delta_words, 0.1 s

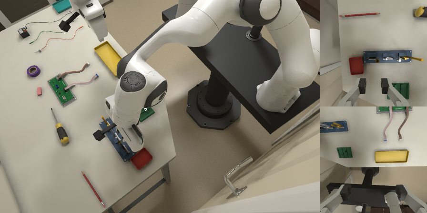R -282 618 625, -2 100 -8, -55 6 83, 80. L -186 771 267, -29 93 -21, -58 0 82, 27. Camera 935, -5 90 44, 100 6 0

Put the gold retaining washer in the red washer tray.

R right 0 L left 1 down 3
